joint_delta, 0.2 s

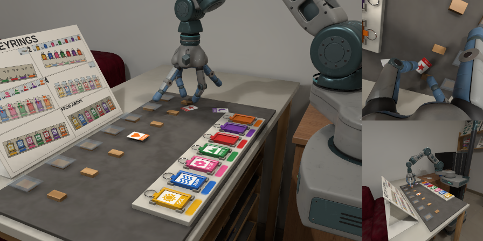R joints 58 -44 36 90 0 54 12, 570 -245 895, 0 0 -100, 90 -44 0, 37, tips 0 -28 158, 124 0 138, 0 28 157, -124 0 138. Torso joints 592. Camera 106 743 1276, 41 -82 -39, -89 -45 0

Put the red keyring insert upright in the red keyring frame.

R500501510503500487500490t500506500i500500500m500495500r500500499
